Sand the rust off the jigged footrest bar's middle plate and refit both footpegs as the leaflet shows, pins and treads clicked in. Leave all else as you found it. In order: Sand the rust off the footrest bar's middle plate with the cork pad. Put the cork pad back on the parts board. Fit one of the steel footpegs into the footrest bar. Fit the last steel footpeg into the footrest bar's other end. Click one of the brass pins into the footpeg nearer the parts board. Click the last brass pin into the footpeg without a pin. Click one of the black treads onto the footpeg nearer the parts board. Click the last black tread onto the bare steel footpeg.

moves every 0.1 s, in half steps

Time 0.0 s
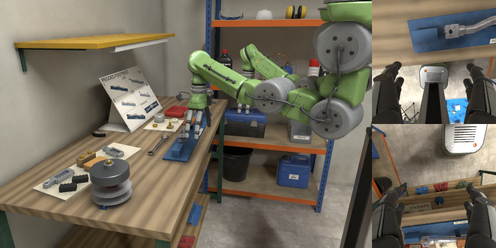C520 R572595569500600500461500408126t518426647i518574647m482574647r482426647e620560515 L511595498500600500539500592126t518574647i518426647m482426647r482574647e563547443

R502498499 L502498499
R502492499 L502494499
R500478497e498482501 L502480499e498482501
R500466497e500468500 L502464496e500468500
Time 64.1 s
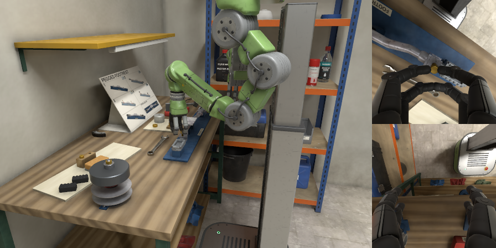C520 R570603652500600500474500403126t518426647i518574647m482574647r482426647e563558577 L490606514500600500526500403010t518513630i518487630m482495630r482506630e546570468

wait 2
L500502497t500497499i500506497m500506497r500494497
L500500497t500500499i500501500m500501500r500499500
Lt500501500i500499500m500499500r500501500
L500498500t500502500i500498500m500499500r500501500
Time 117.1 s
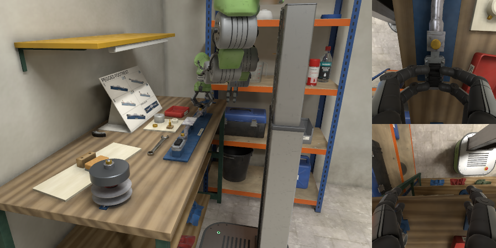C520 R570603652500600500474500403126t518426647i518574647m482574647r482426647e563559577 L523608619500600500403500525016t517517631i518485631m482485630r482517630e530547542

Li500499500m500499500r500501500
Lt500502500i500498500m500498500r500502500
Lt500503500i500496500m500496500r500503500
Lt501509501i500490500m500490500r500509500
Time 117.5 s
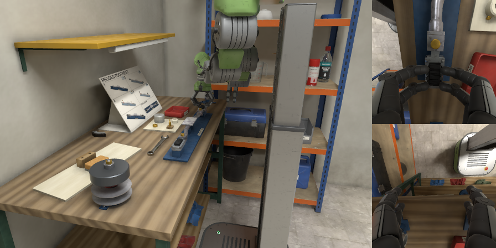C520 R570603652500600500474500403126t518426647i518574647m482574647r482426647e563559577 L523608619500600500403500525021t517520631i518482631m482482631r482519631e530547543

Lt501514502i500485500m500485500r500514500
Li500486501m500487501r500513501
Lt501506500
Li500496501m500496501
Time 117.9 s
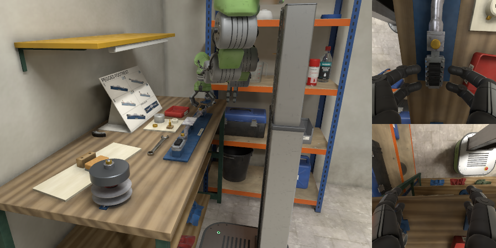C520 R570603652500600500474500403126t518426647i518574647m482574647r482426647e563559577 L523608619500600500403500525048t518533632i518468631m482468631r482532631e530547543

L502492496
L503478497
L505454490
L513432475
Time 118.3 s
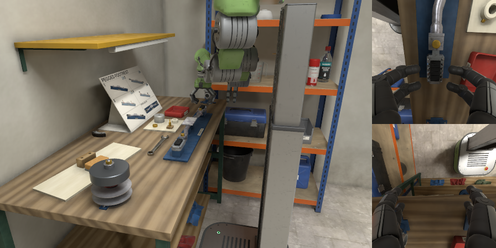C520 R569603652500600500474500403126t518426647i518574647m482574647r482426647e563559577 L523602619500600500403500525049t519533632i518467632m482467632r482533631e530546542

L524428455
L534438436
L534454433
L528470447
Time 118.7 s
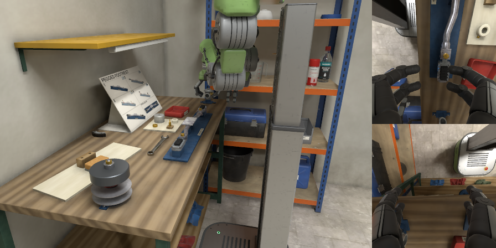C520 R570603652500600500474500403126t518426647i518574647m482574647r482426647e563559577 L529590607500600501403500525049t519533632i518467632m482467632r482533631e533547533

L518484469
hold
L502500496
hold
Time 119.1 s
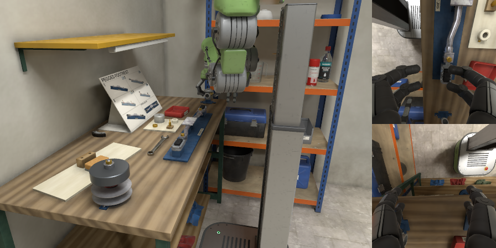C520 R570603652500600500474500403126t518426647i518574647m482574647r482426647e563559577 L530589605500600500403500525049t519533632i518467632m482467632r482533631e534547531

hold
hold
hold
hold
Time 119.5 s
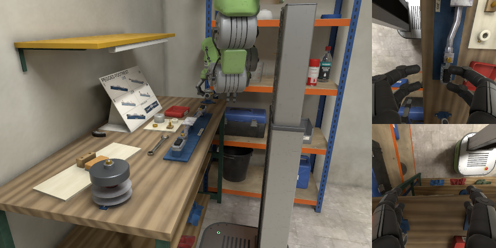C520 R570603652500600500474500403126t518426647i518574647m482574647r482426647e563559577 L530589604500600500403500525049t519533632i518467632m482467632r482533631e534547530

hold
hold
hold
hold
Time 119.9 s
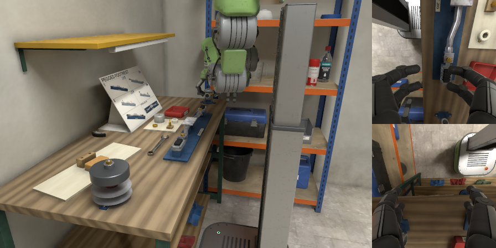C520 R570603652500600500474500403126t518426647i518574647m482574647r482426647e563559577 L530589605500600500403500525049t519533632i518467632m482467632r482533631e534547531

hold
hold
hold
hold
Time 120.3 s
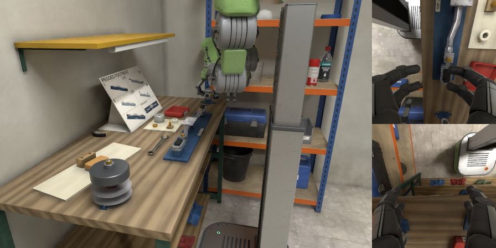C520 R570603652500600500474500403126t518426647i518574647m482574647r482426647e563559577 L530589605500600500403500525049t519533632i518467632m482467632r482533631e534547530

done
